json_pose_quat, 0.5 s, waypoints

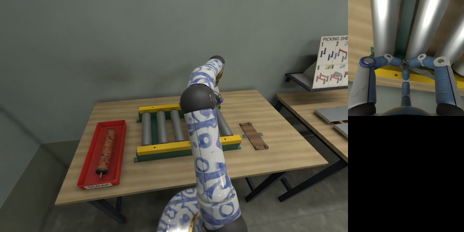R 592 -131 97, 0 0 -100, 30 95 0, 16, tips 0 -18 131, 14 7 131, -13 7 131. Base. Camera 21 139 619, 71 -10 -70, -14 -99 0
{"arm": {"position": [0.592, -0.131, 0.097], "rotation": [0.003, 0.152, 0.988, 0.000], "gripper": 0.016, "thumb": [0.000, -0.018, 0.131], "index": [0.014, 0.007, 0.131], "middle": [-0.013, 0.007, 0.131]}, "base": [0.000, 0.000, 0.000]}

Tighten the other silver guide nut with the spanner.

{"arm": {"position": [0.517, -0.076, 0.099], "rotation": [-0.002, 0.452, 0.892, -0.001], "gripper": 0.001, "thumb": [0.000, -0.006, 0.124], "index": [-0.002, -0.002, 0.119], "middle": [0.002, -0.002, 0.119]}}
